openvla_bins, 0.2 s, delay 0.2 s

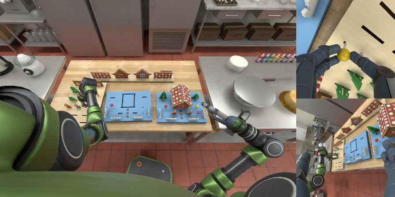R 285 53 582, -57 -45 69, 60 35 72, 126, tips 0 -75 146, 12 74 147, -12 74 147. L -441 50 965, -1 52 86, -88 40 -25, 15, tips 0 15 144, 12 -18 146, -12 -17 146. Base. Camera 1795, 0 -51 -86

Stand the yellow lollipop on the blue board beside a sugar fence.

128 128 128 128 128 128 255 128 128 128 128 128 128 128 128 128 130 126 125 128 128 129 0 128 128 128 128 128 128 128 128 128 128 128 128
